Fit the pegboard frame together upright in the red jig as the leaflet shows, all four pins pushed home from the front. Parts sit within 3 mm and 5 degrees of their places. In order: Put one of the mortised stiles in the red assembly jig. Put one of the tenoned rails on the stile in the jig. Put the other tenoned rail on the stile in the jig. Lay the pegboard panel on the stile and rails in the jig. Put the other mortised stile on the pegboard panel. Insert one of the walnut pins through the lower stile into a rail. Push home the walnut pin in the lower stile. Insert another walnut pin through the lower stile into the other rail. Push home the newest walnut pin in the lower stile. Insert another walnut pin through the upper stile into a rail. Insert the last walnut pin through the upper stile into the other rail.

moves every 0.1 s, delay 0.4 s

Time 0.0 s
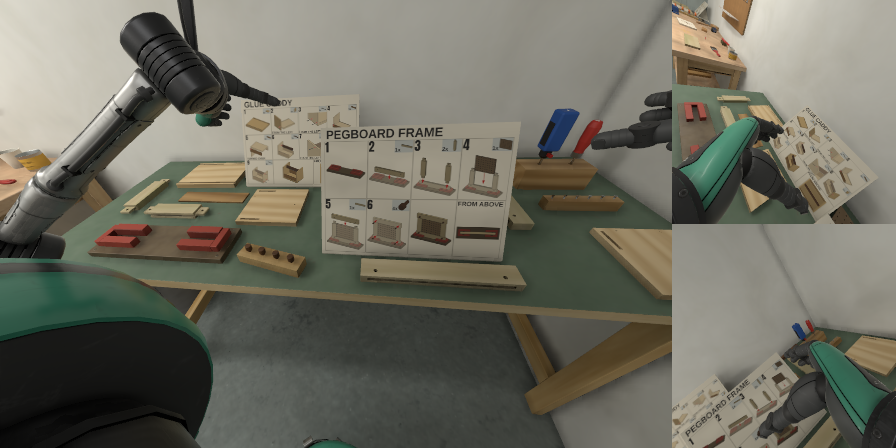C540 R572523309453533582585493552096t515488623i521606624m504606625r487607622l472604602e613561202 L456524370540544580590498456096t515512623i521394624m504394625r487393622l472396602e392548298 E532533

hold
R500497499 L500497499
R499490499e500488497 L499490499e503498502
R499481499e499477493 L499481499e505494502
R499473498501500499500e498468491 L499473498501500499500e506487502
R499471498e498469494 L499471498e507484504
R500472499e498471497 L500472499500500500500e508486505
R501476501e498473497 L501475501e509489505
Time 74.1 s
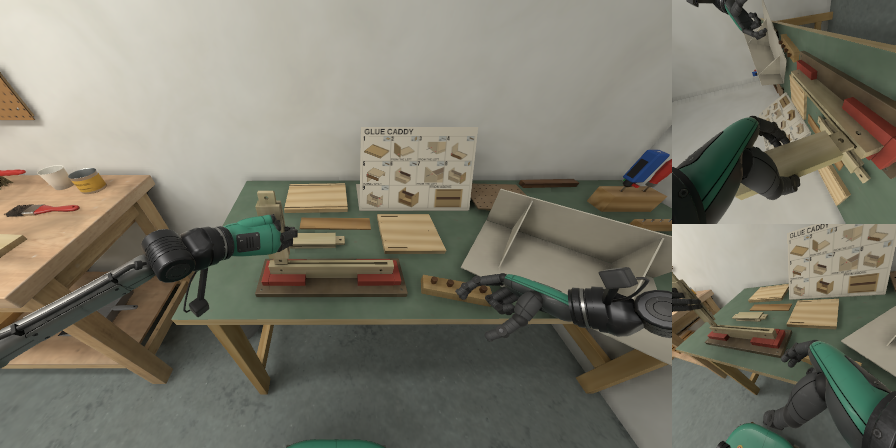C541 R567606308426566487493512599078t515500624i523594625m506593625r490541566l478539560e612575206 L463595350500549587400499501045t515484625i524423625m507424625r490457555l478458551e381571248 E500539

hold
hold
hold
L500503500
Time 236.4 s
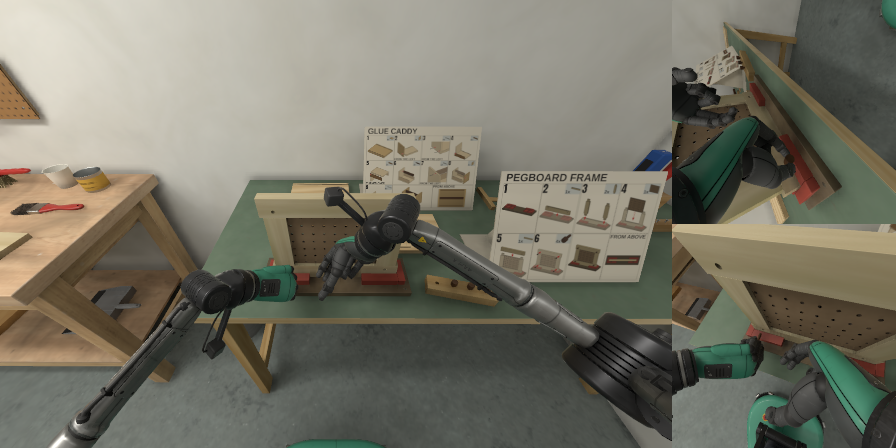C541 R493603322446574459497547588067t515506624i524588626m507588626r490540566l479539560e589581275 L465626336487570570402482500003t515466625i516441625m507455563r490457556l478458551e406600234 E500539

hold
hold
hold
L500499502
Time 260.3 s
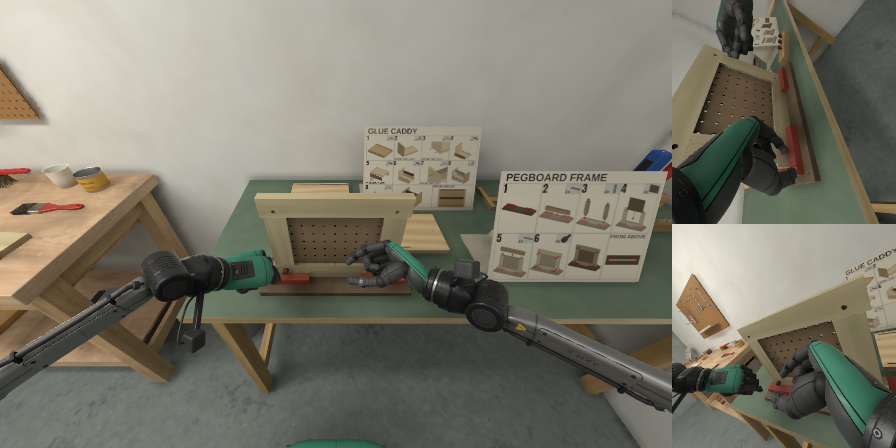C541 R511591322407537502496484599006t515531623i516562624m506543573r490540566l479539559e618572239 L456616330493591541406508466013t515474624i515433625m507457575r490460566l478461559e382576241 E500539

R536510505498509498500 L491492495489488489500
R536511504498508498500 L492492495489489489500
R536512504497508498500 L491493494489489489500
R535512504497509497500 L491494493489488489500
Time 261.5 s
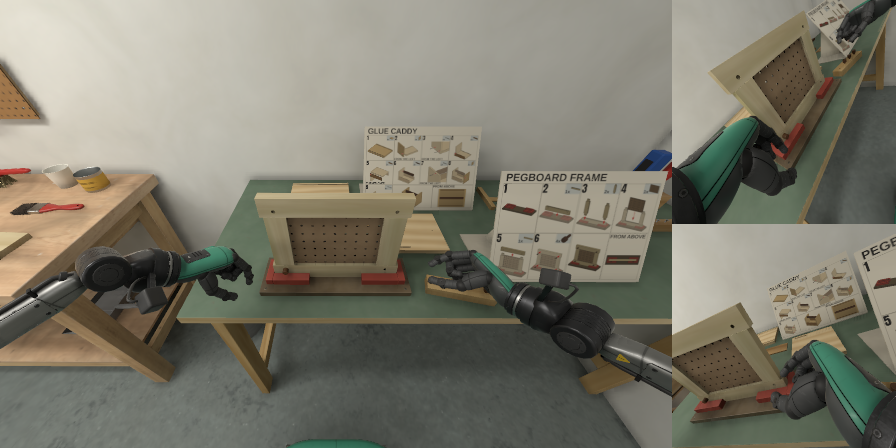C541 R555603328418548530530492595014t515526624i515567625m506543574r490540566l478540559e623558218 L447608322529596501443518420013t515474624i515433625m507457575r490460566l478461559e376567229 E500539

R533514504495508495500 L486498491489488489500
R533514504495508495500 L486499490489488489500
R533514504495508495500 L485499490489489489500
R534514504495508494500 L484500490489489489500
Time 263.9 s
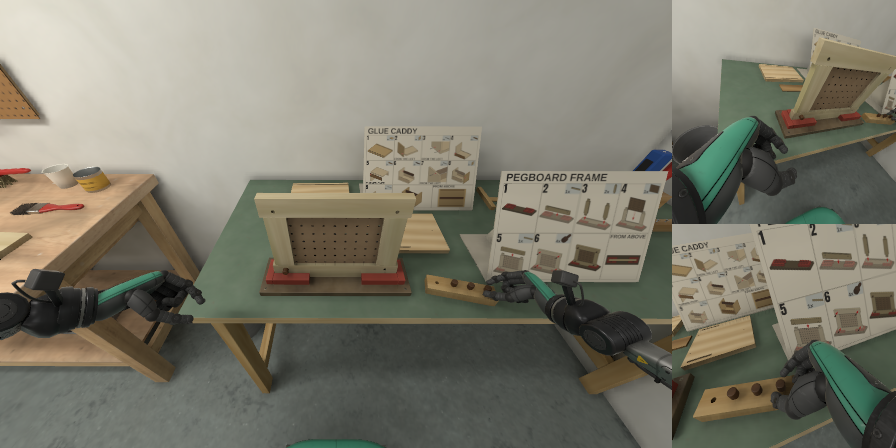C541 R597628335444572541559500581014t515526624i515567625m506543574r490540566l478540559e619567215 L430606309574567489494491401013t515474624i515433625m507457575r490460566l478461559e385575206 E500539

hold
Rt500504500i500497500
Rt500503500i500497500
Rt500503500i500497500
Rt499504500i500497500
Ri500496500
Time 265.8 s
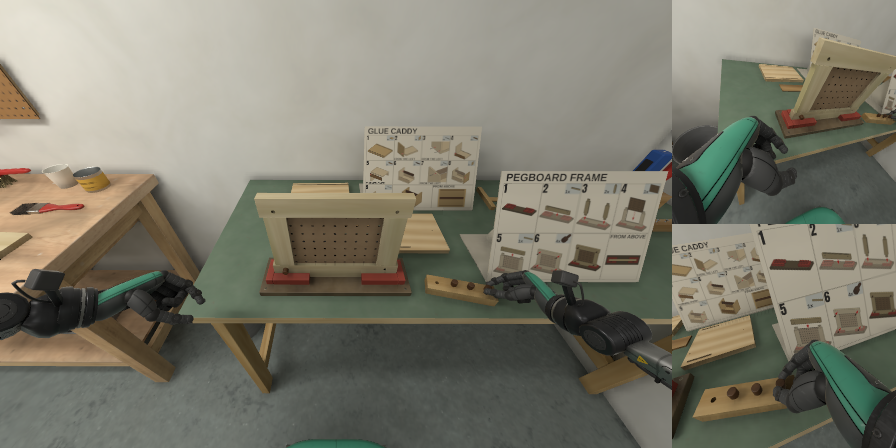C541 R597628335444572541559500581002t515535624i516561625m506544568r490540560l479540554e619567215 L430606309574567489494491401013t515474624i515433625m507457575r490460566l478461559e385575206 E500539

R486476497503503515500 L511500503497499499500
R483481496504504519500 L511500503498499499500
R483482497504504520500m500501499r499501499l500501499 L511499503498500499500
R485482497504505520500 L511499503497500498500
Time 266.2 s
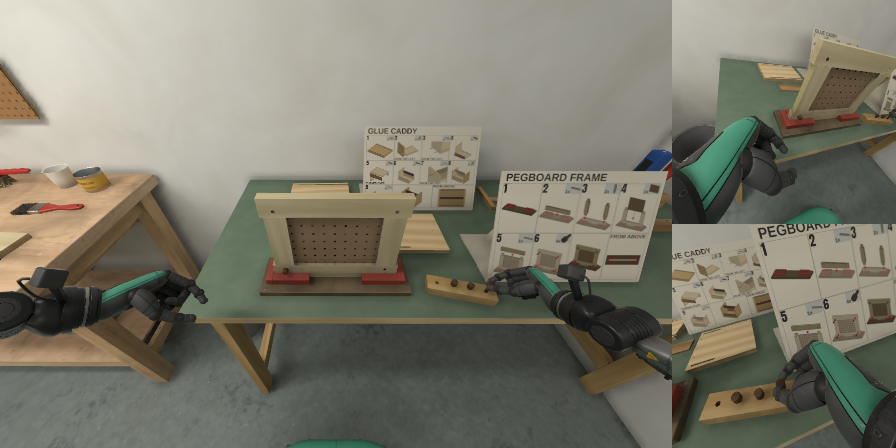C541 R596620335443571542559501581002t515535624i516561625m506544565r490541558l479541552e620564213 L432605309575565488494489401013t515474624i515433625m507457575r490460566l478461559e385574207 E500539

R487481497504505519500 L511499503497500498500
R488481497504505519500 L511499503497499499500
R489480497504504519500 L511499502498499499500
R491481498504505519500 L511499502498500499500
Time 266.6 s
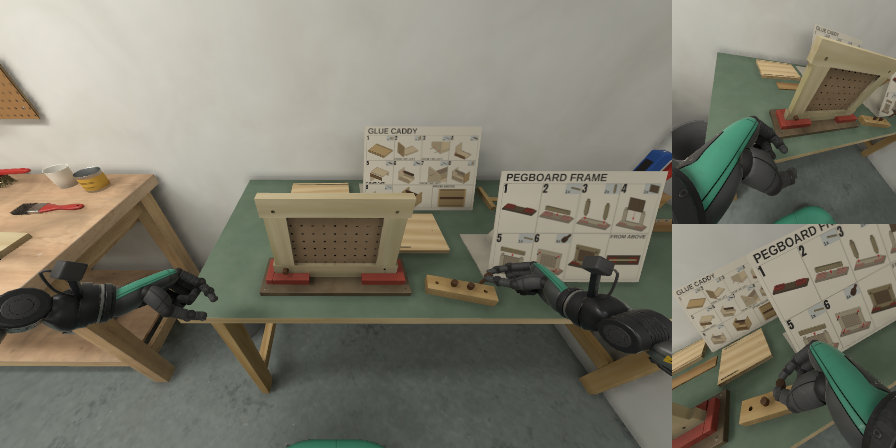C541 R589612334429551548562512577003t515535624i516561625m506544563r490542556l478541551e619564209 L437605311576564486494486401013t515474624i515433625m507457575r490460566l478461559e383573210 E500539

R492481498503505519500e494506491 L511500503497500498500
R493481498503506519500e486519487 L511500503
R494481498503506519500e479527486 L511500503497500499500
R494482499503505519500e473534486 L511499503497500499500
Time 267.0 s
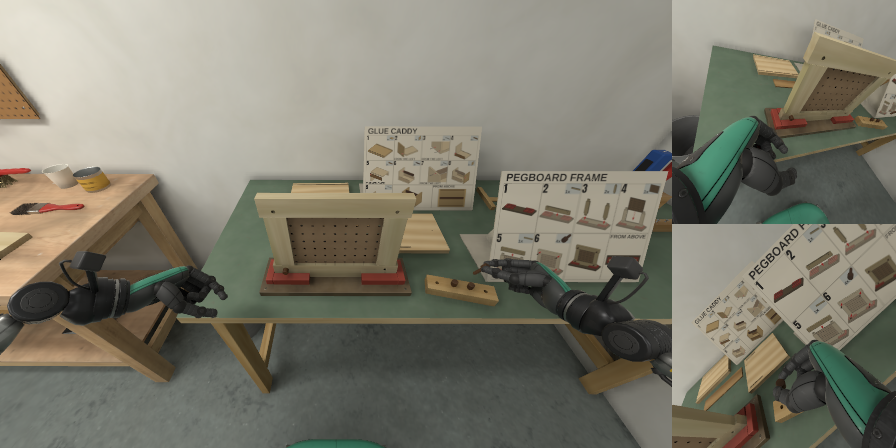C541 R584603333422528556562525574003t515535624i516561625m506545563r490542556l478542551e618564206 L441605312578561485495482402013t515474624i515433625m507457575r490460566l478461559e382573213 E500539

R495481499503505519500e475528489 L511499503498500499500
R497483499503506519500 L511500503498500499500
R500484499503506519500 L511499503498500499500
R501485499502506519500 L511499503497500499500e495495511
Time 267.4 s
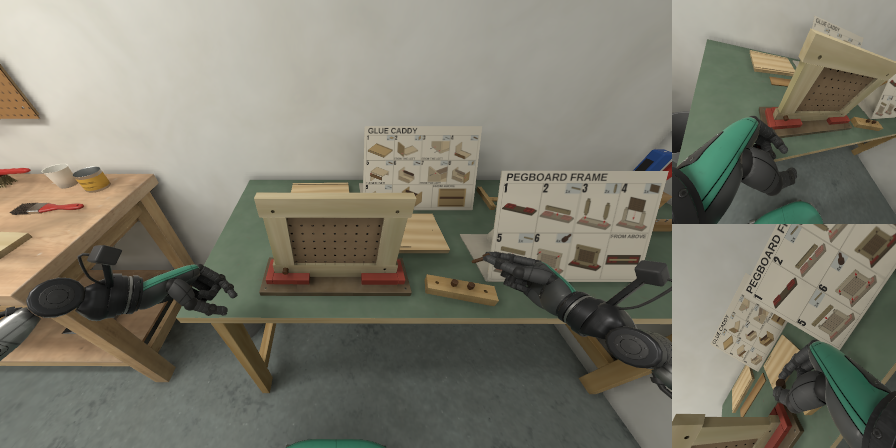C541 R582594332423505563560538570003t515535624i516561625m506545563r490542556l478542551e610574200 L446605313578559482494478403013t515474624i515433625m507457575r490460566l478461559e380572217 E500539

R501486499502506519500 L512499503497500499500
R502487499502506519500 L511499503498500499500
R502488500501506519500e476520496 L511499503498500499500
R503489500501507519500e470524497 L511500503
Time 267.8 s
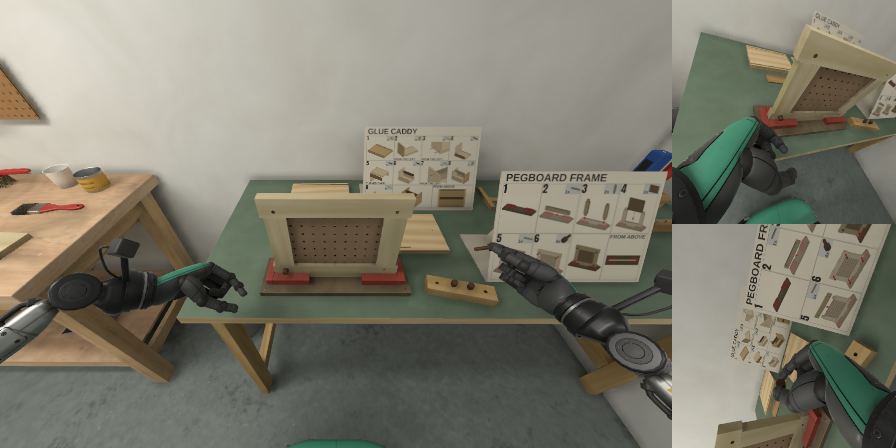C541 R581587332429482569553551568003t515535624i516561625m506545563r490542556l478542551e603580197 L451605314579558480494475403013t515474624i515433625m507457575r490460566l478461559e379571221 E500539

R503491500501507519500 L511500503498500500500
R504493500500506519500 L511500502497501500500
R505494501500506519500 L511499503
R505496501499507519500 L511499503498501499500
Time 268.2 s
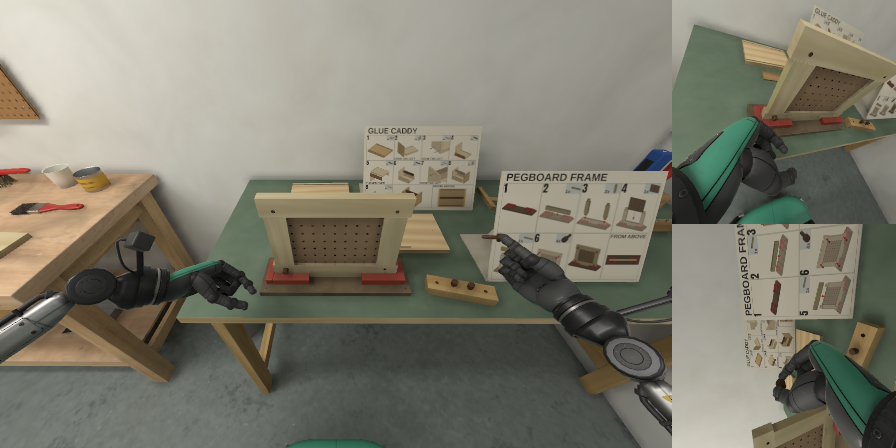C541 R583581332443464574544563564003t515535624i516561625m506545563r490542556l478542551e595587196 L455604315580556478493472404013t515474624i515433625m507457575r490460566l478461559e378570226 E500539

R504498501499507518500 L512499503498500499500
R504500501499506518500e470514506 L511499503498500500500
R504501501498506519500t502508498i501493498r500501500e480509504 L511499503498500500500
R504503501498506519500e483507504 L512499503498501500500
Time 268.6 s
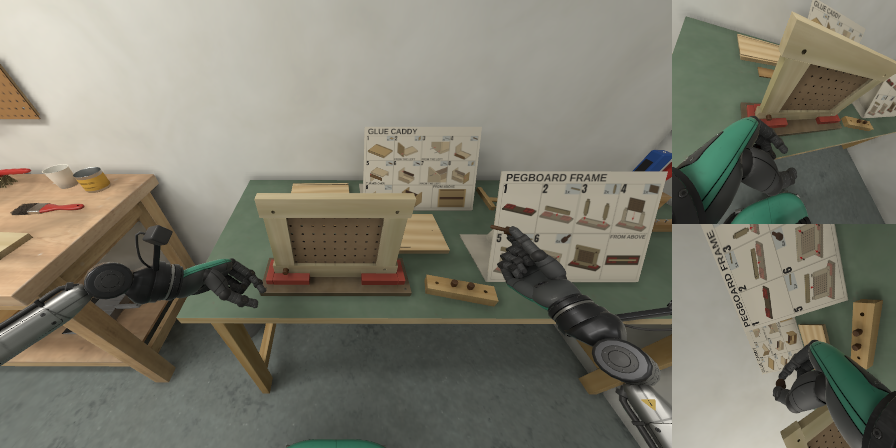C541 R586578332462450578531573561003t515535624i516561625m506545563r490542556l478542551e580597197 L460604316580555475492469405013t515474624i515433625m507457575r490460566l478461559e378571230 E500539

R504504502497506519500e481507505 L512499503
R502506502497506519500e481506506 L512499503499501500500
R501508503497506519500e475508508 L511499503498501501500
R500510503496506518500e468509512 L511499503
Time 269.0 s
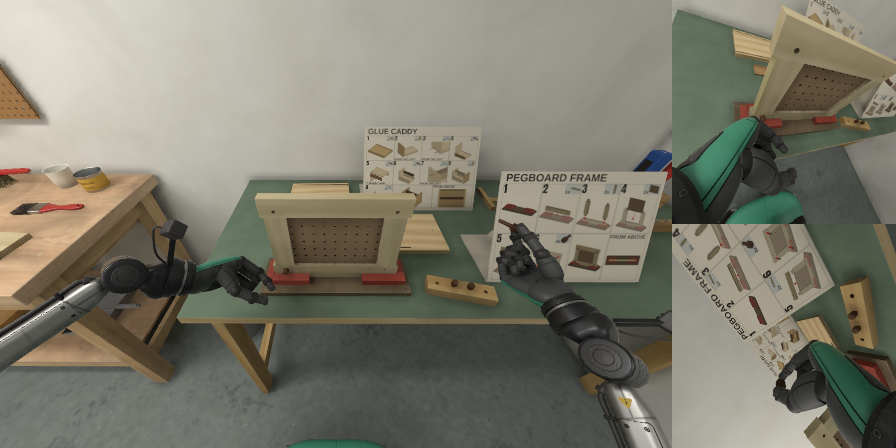C541 R589578332484445582517580557003t516535624i516561625m506545563r490543556l478542551e570602199 L465604317580554473491466406013t515474624i515433625m507457575r490460566l478461559e380574234 E500539

R499511503496505518500e469508512 L511499503499500501500
R497512503495505519500e478504509 L511500503499500500500
R496514503494505519500e486503507 L512500502498501500500
R495514503494505518500e490502506 L511498503498501501500
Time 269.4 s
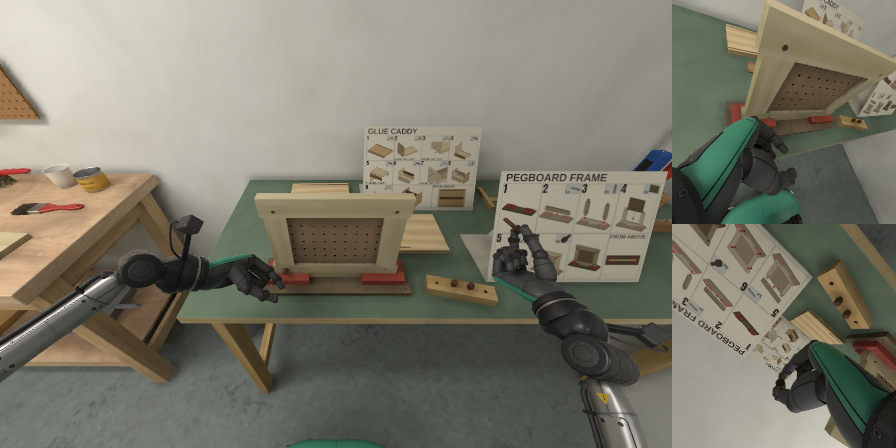C541 R591581333506447585499585553003t516535624i516561625m506545563r490543556l478542551e560605202 L469604318579554471490464407013t515474624i515433625m507457575r490460566l478461559e382577239 E500539

R493517503494505518500e492502506 L512499503
R491517504494504519500e494502505 L512499503499500501500
R489518504493504519500e496501505 L512499503499501501500
R487519504492503518500e499501505 L511499503
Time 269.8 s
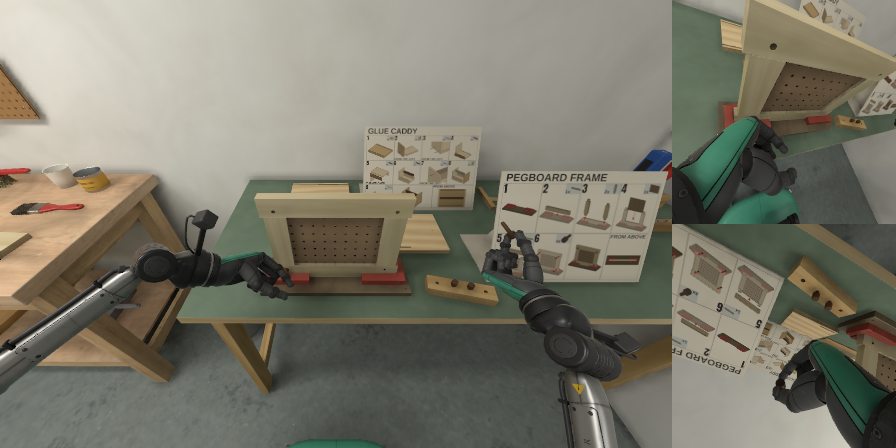C541 R590587334525457587481586548003t516535624i516561625m506545563r490543556l478542551e553606206 L474604319579553469490461408013t515474624i515433625m507457575r490460566l478461559e385580242 E500539

R485520503492503518500e502501505 L511499503499501502500
R483520503491502518500e505502505 L511500502
R481520503491502518500e507502505 L512499503
R479519503491501518500e504502507 L512499503499500501500
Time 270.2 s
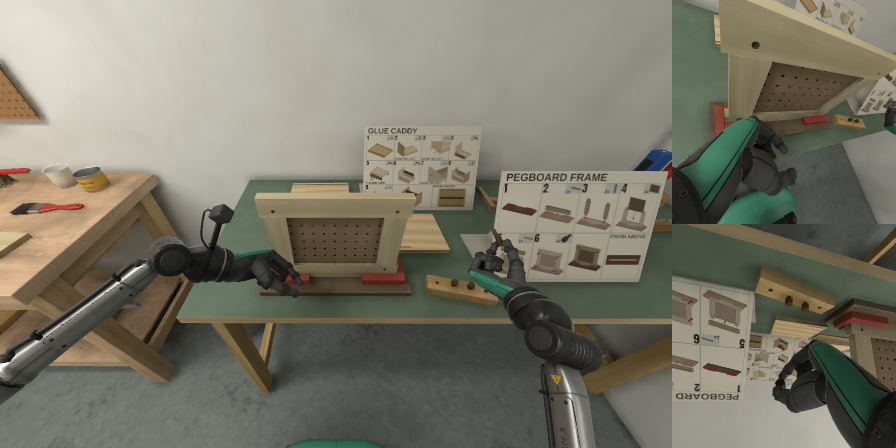C541 R587595336540473588461582542003t516535624i516561625m506545563r490543556l478542551e551607208 L479604320577554467489460409013t515474624i515433625m507457575r490460566l478461559e388582247 E500539

R477520502490501517500e497502508 L511499503499501502500
R474519502490500517500e496502510 L511499502500501502500
R473518502490500517500e503502509 L511499503500500502500
R471517501489499517500e513502508 L512499502500500502500
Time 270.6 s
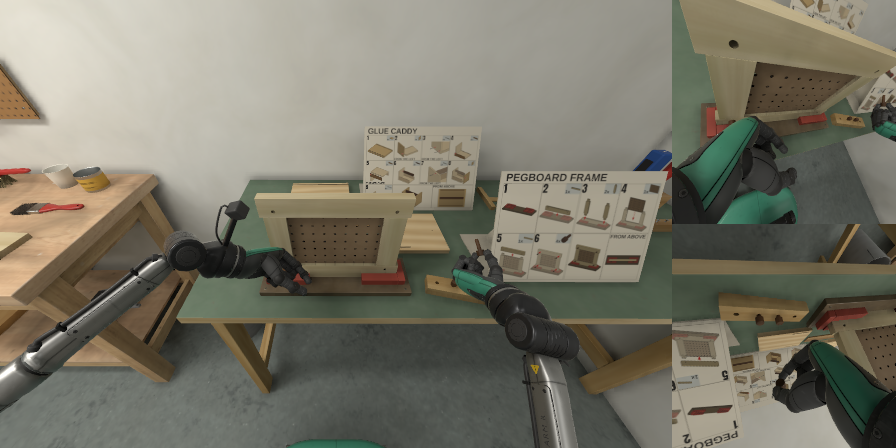C541 R580604337547495588443574535003t516535624i516561625m506545563r490543556l478542551e552607210 L483603322576555466489459410013t515474624i515433625m507457575r490460566l478461559e392585251 E500539

R470516500489499517500e519502509 L512498503500500502500
R468515499489498517500e521502510 L512499503500501502500
R467515498488497517500e522501511 L511499503500501502500
R465512498488496516500e524500513 L512498502500500502500
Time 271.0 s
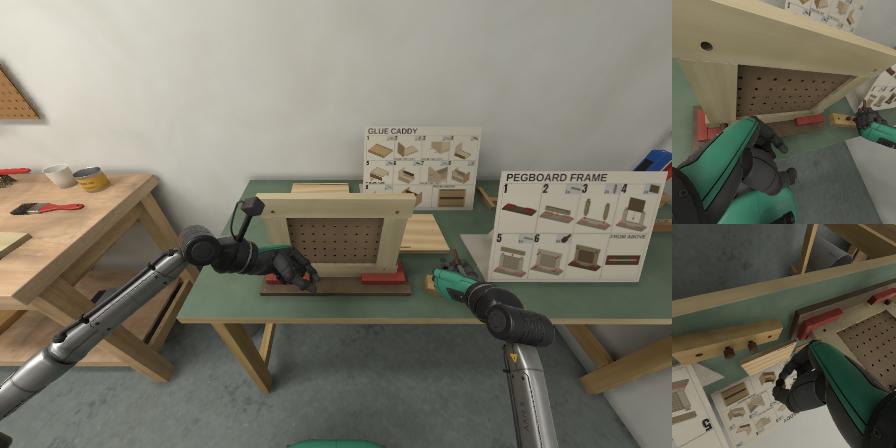C541 R570613338546518587426562526003t516535624i516561625m506545563r490543556l478542551e553608213 L488603323575557465490458410013t515474624i515433625m507457575r490460566l478461559e395586255 E500539

R464510497488496516500e524499514 L511498502500500503500
R463509495488495515500e524499516 L512500502
R463507494488495515500e524498517 L511499503501500502500
R462506493487494515500t500508497e518498518 L512499503501500503500
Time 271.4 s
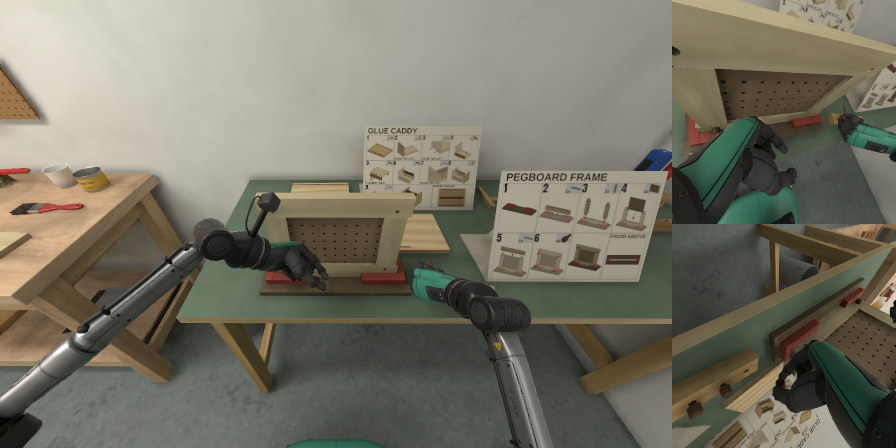C541 R556620338537541583413546515003t516535624i516561625m506545563r490543556l478542551e562609217 L493603324573559464490457410013t515474624i515433625m507457575r490460566l478461559e399587259 E500539

R464504493488494514500e505500516 L511499503
R477502495493496510500 L507499502
R490500498 L502500500
R499499500
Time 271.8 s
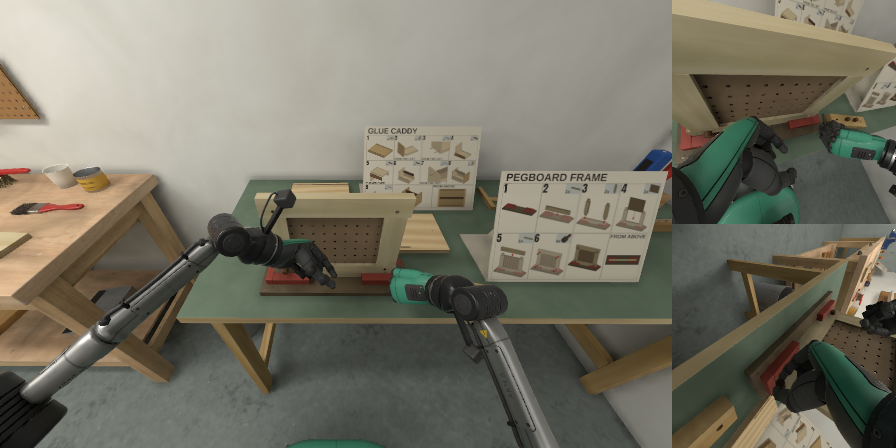C541 R540624336521561577404529504003t516535624i516561625m506545563r490543556l478542551e570608224 L497603325571561464492457410013t515474624i515433625m507457575r490460566l478461559e403588263 E500539

R500499500500499500500
hold
hold
R502500503499500500500
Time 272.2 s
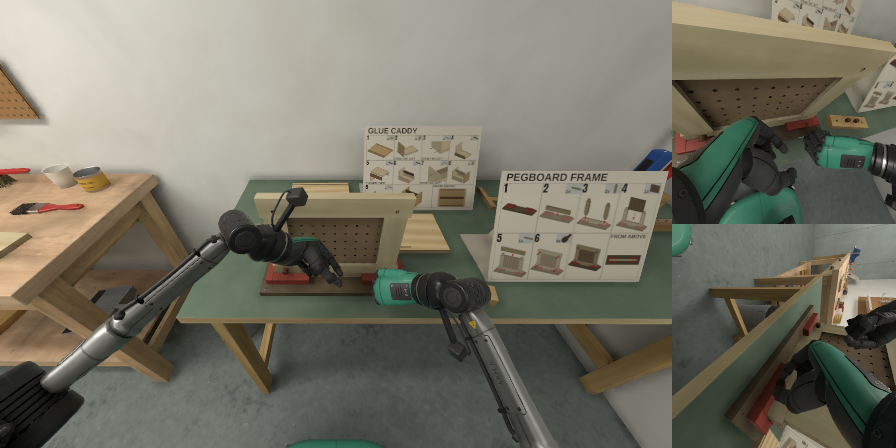C541 R532625334510569572402517497003t516535624i516561625m506545563r490543556l478542551e570608226 L500603325570562465492457410013t515474624i515433625m507457575r490460566l478461559e404589264 E500539

R504501506
R505501508499499500500
R504501507499499500500
R502500504
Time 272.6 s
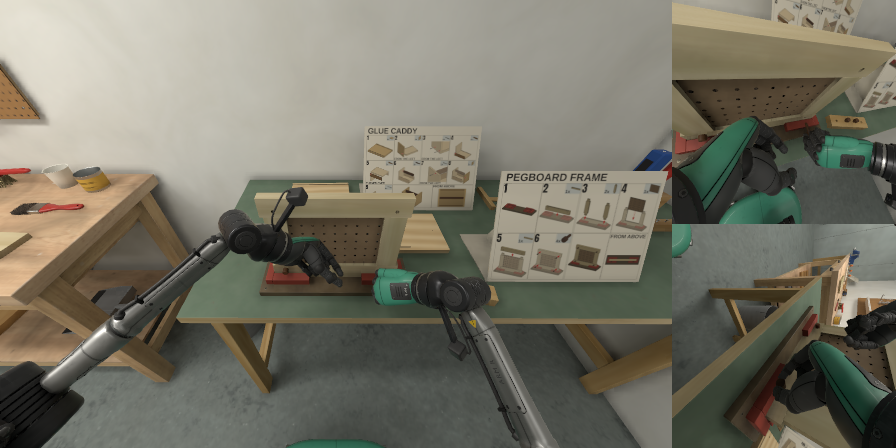C541 R532625334510569571402517496003t516535624i516561625m506545563r490543556l478542551e570608226 L500603325570562465492458410013t515474624i515433625m507457575r490460566l478461559e404589264 E500539

R501500501
hold
hold
R499500501
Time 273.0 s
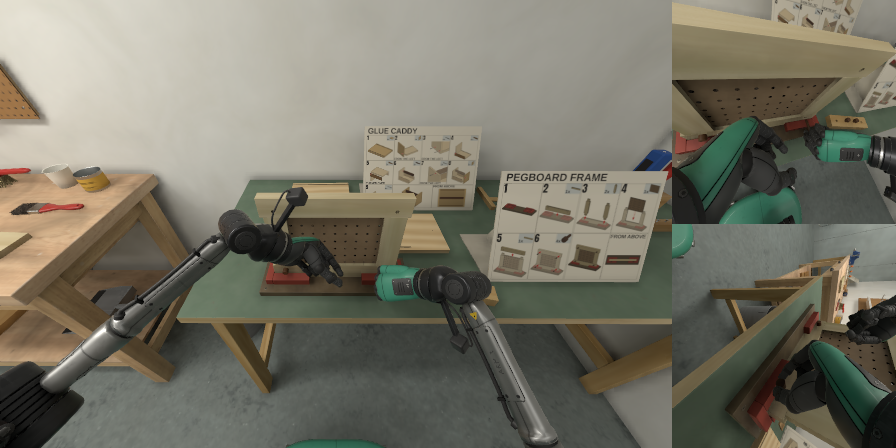C541 R533625337509570570402517495003t515535624i516561625m506545563r490543556l478542551e571608230 L500603325570562465492458410013t515474624i515433625m507457575r490460566l478461559e404589264 E500539

R498500503
R499500504
R500499505
hold
hold
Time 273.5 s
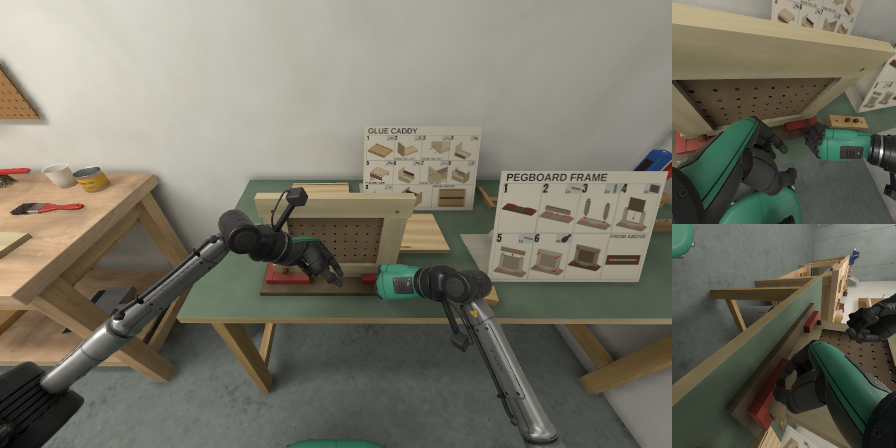C541 R533626337509570570402517495003t515535624i516561625m506545563r490543556l478542551e570608230 L500603325570562465492458410013t515474624i515433625m507457575r490460566l478461559e404589264 E500539

hold
R500500500
hold
R500500503
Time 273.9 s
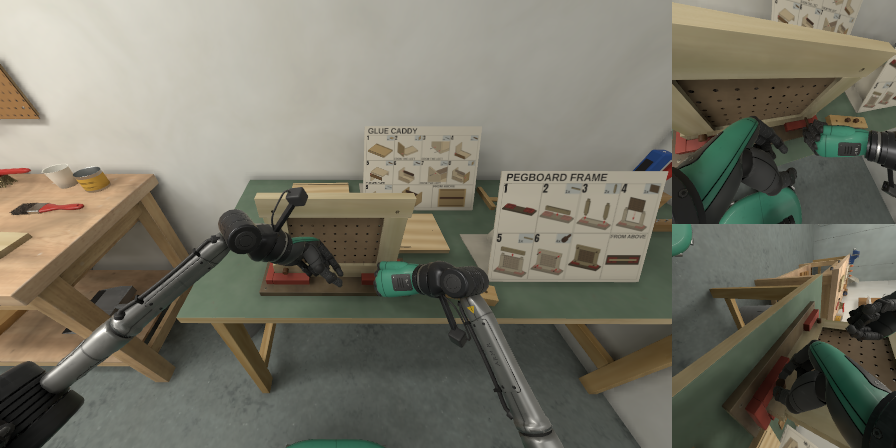C541 R533625339509570570402517495003t515535624i516561625m506545563r490543556l478542551e570608231 L500603325570562465492458410013t515474624i515433625m507457575r490460566l478461559e404589264 E500539

R500500507
R500500510
R500499511
R500500509
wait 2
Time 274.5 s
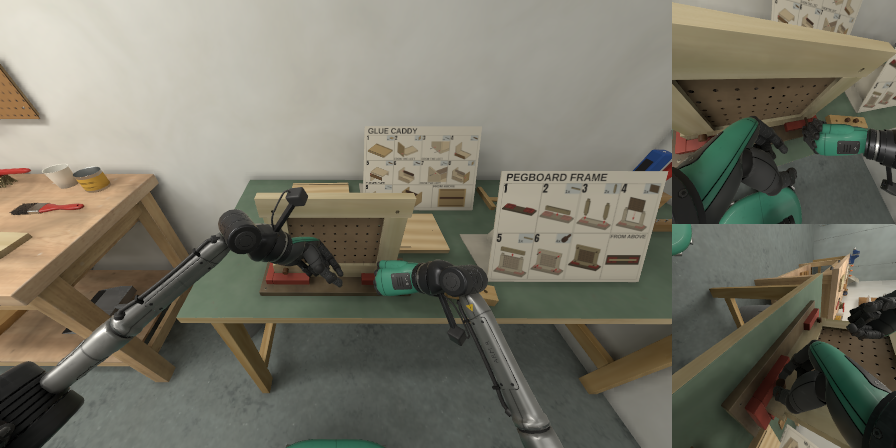C541 R533626341509570570402517495003t516535624i516561625m506545563r490543556l478542551e570608234 L500603325570562465492458410013t515474624i515433625m507457575r490460566l478461559e404589264 E500539

R500499500
hold
Rt500504499i500496499
Rt500499500i500499500
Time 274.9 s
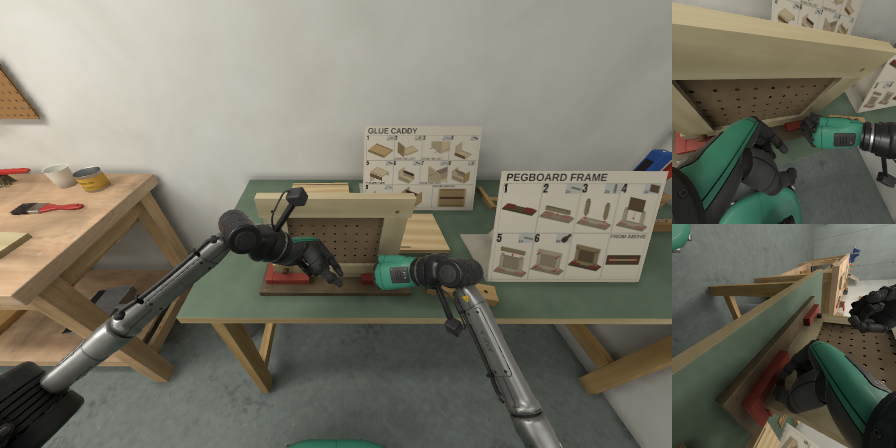C541 R533626343509571570402517495003t516535624i516561625m506545563r490543556l478542551e570608236 L500603325570562465492458410013t515474624i515433625m507457575r490460566l478461559e404589264 E500539

Ri500501500
Rt500499500i500502500
Rt500498500i500503500
Rt500497500i500503500
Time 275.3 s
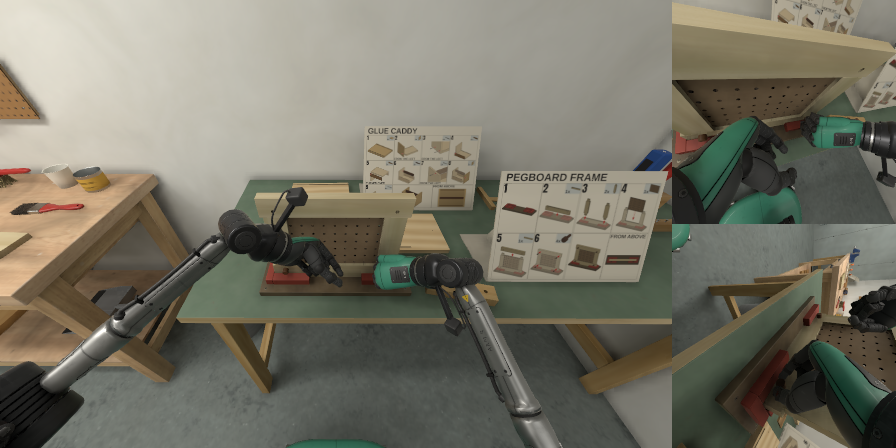C541 R533626344509570570402517495003t515535624i515561625m506545563r490543556l478542551e570608236 L500603325570562465492458410013t515474624i515433625m507457575r490460566l478461559e404589264 E500539

Rt500495500i500503500m500500502r500499501l500499501
Rr500500503
Rt500497500m500499507r500499504l500499504
Rt500498500m500499504r500497504l501499503
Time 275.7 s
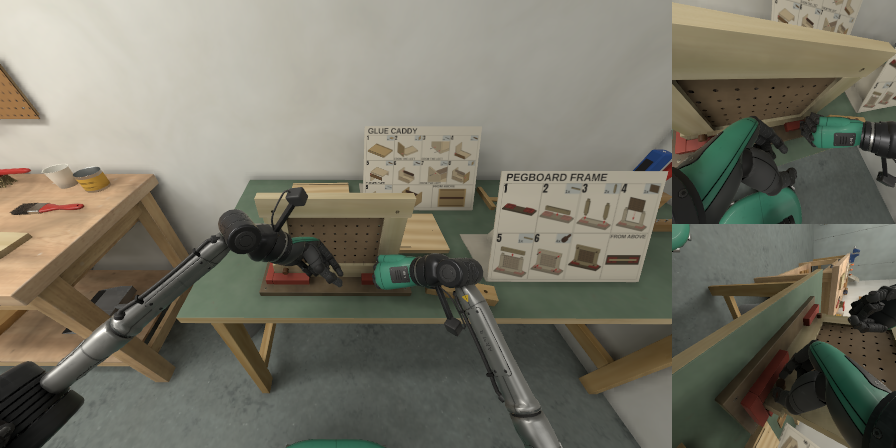C541 R533626344509570570402517495007t515532624i515564625m506545563r490543556l478542551e570608236 L500603325570562465492458410013t515474624i515433625m507457575r490460566l478461559e404589264 E500539

Rm500499507r500498506l501499506
Rm500500505r500500504
Rm500500505r500500504l500499504
Rr500500502l500500502
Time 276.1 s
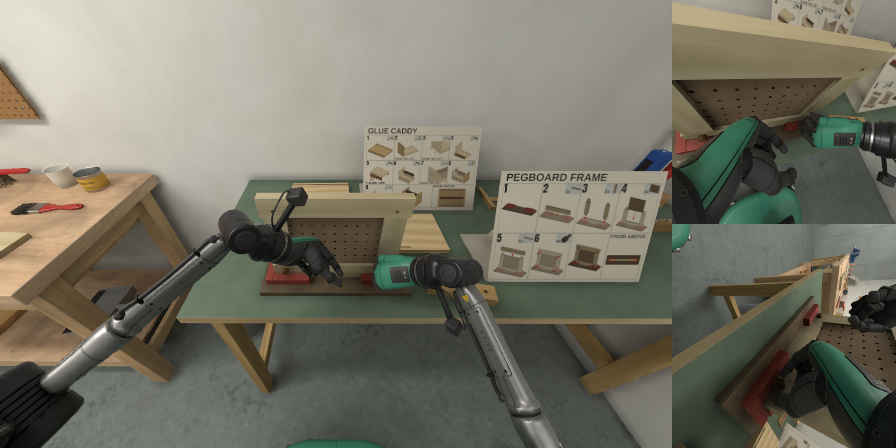C541 R533626344509570570402517495012t515528624i516567626m507544567r490542559l478541553e570608236 L500603325570562465492458410013t515474624i515433625m507457575r490460566l478461559e404589264 E500539

hold
R500500496r500500501
R500500489
R504499486
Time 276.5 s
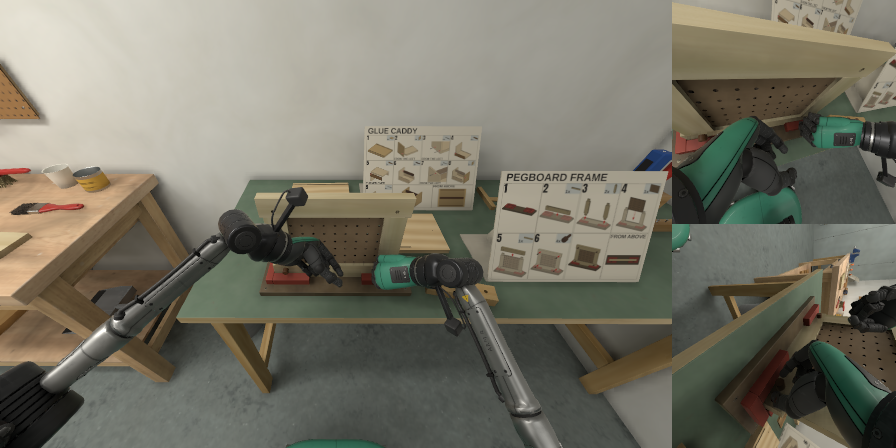C541 R533626344509570570402517495013t515527624i516567626m507543574r490540565l478539559e570608236 L500603325570562465492458410013t515474624i515433625m507457575r490460566l478461559e404589264 E500539

R511496491
R514496498
R511497504
R506499507
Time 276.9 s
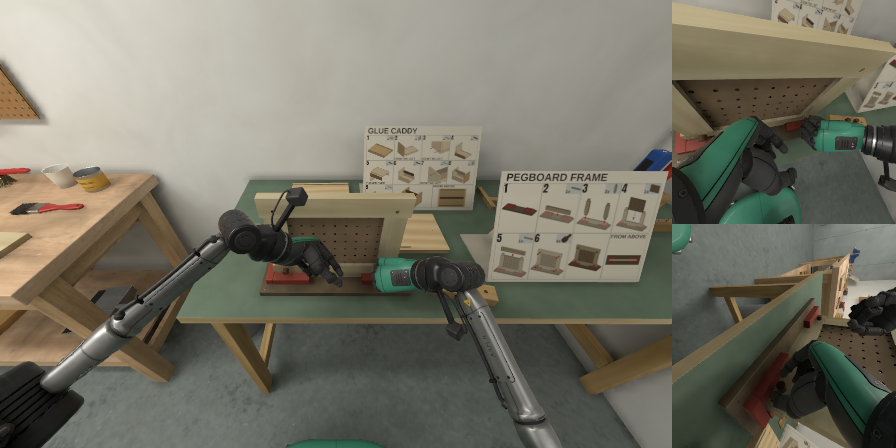C541 R534625340509570570402517495013t515527624i516567626m507543574r490540566l478539559e571608233 L500603325570562465492458410013t515474624i515433625m507457575r490460566l478461559e404589264 E500539

R502499508
R500499506
hold
Ri499501500
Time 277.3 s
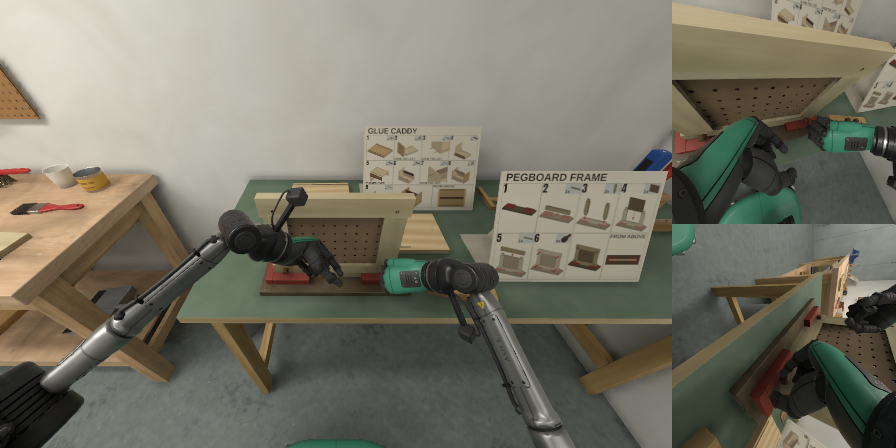C541 R538624341509570570402517495013t515527624i516567626m507543574r490540566l478539559e573607233 L500603325570562465492458410013t515474624i515433625m507457575r490460566l478461559e404589264 E500539

hold
hold
R500500498i499501500 Li500499500
R500500493
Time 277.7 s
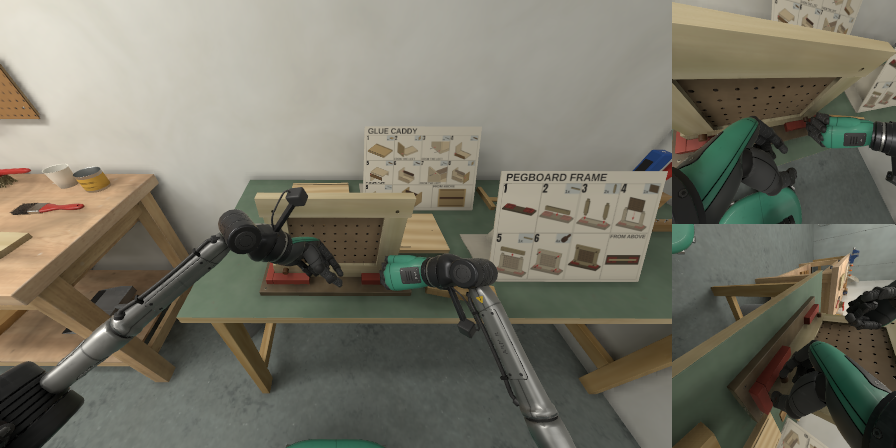C541 R538624342509571570402517495013t515527624i516566625m507543574r490540566l478539559e573607235 L500602325570562465492458410013t515474624i515433625m507457575r490460566l478461559e404589264 E500539

R501500482500499499500
R502499475502497498500
R506496480505493495500
R509495491508489492500
R511494499510487490500
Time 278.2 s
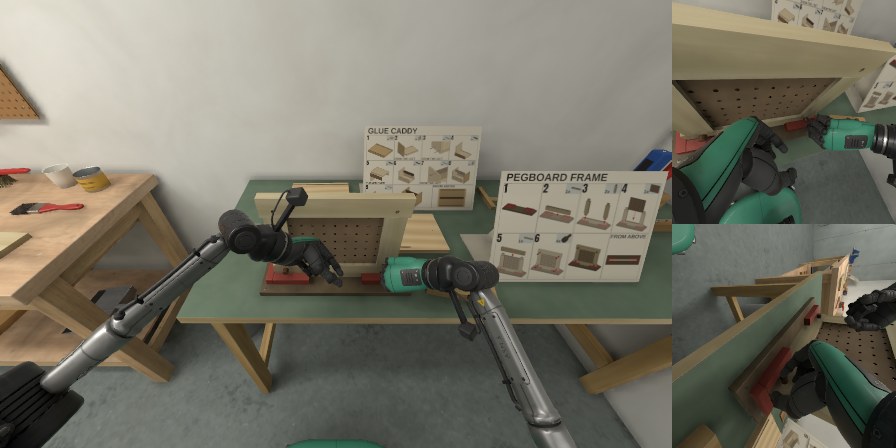C541 R538624339509570570402518495013t515527624i515567625m507543574r490540566l478539559e573607231 L500603325570562465492457410014t515474624i515433625m507457575r490460566l478461559e404589264 E500539

R510494502510486490500
R510493502510486490500
R510493501510486490500
R510493500511486490500
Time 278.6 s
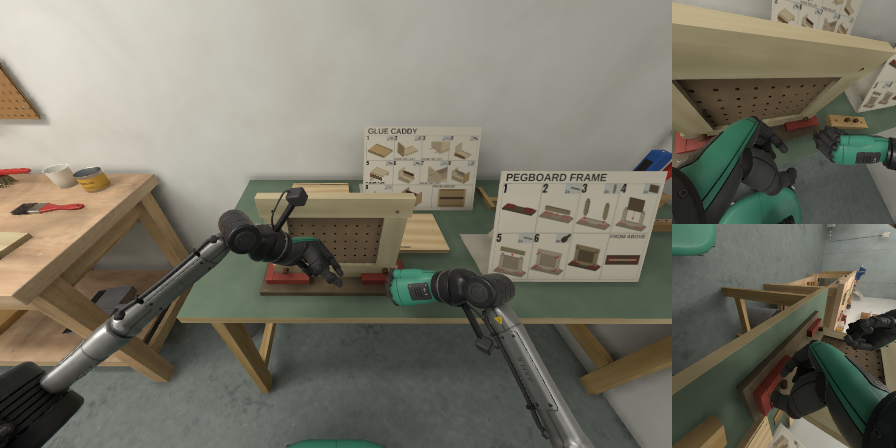C541 R541622334506562578405529484013t515527624i515567625m507543574r490540566l478539559e580605226 L500602325570562465492458410014t515474624i515433625m507457575r490460566l478461559e404589264 E500539

R509493500511486490500
R508492500511486490500
R508492500510486490500
R508492500510487491500
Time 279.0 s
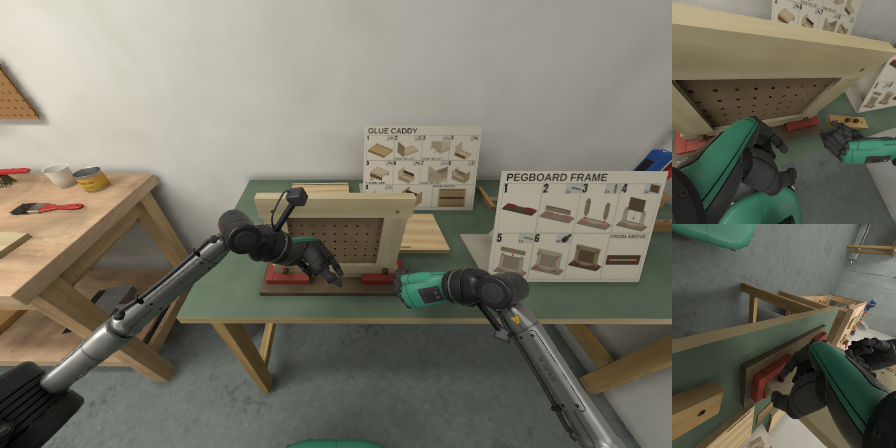C541 R545619335497550587415545471013t515527624i515567625m507543574r490540566l478539559e588602225 L500603325570562465492458410014t515474624i515433625m507457575r490460566l478461559e404589264 E500539

R508492500511487491500
R507492499511486491500
R507492499511486490500
R507492499511487490500
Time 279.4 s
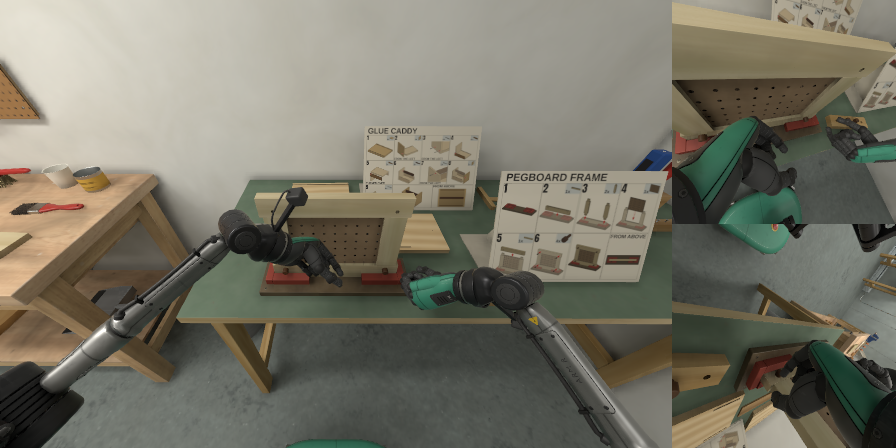C541 R547615335486538591429561464013t515527624i515567625m507543574r490540566l478539559e595598224 L500603325570562465492458410014t515474624i515433625m507457575r490460566l478461559e404589264 E500539

R507493499511487490500
R506493498511486490500
R506492498511486491500e509491496
R505492498511487491500
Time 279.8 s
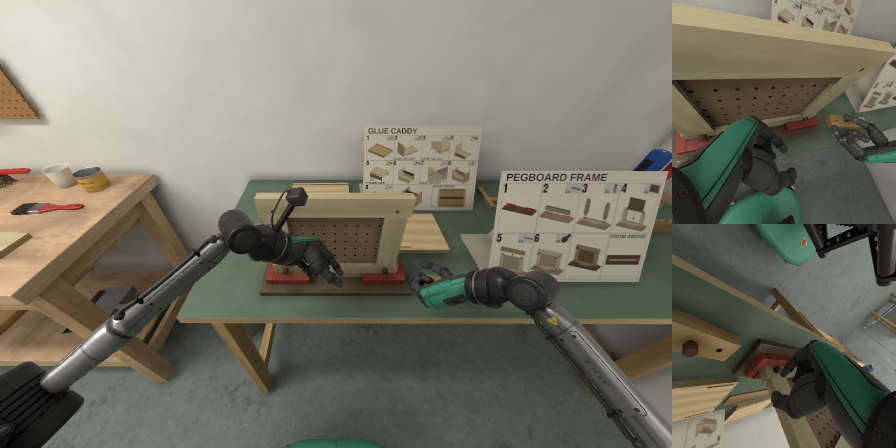C541 R550611335472526592446575462013t515527624i515567625m507543574r490540566l478539559e600593223 L500603325570562465492458410014t515474624i515433625m507457575r490460566l478461559e404589264 E500539

R505493497511487491500
R505493497512487490500
R505493497512486490500
R505493497512486491500
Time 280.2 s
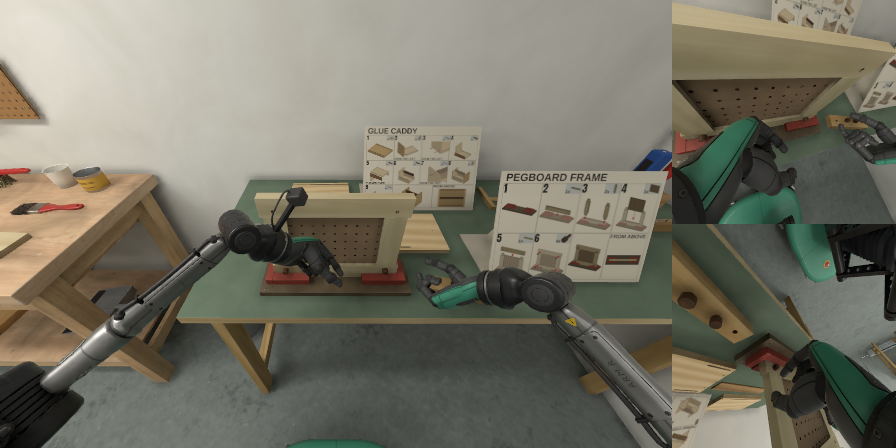C541 R551608334458517589464587466013t515527624i515567625m507543574r490540566l478539559e605589221 L500603325570562465492458410014t515474624i515433625m507457575r490460566l478461559e404589264 E500539

R505494496511487491500
R505494496511487491500
R504494496512487490500
R505495496512487490500
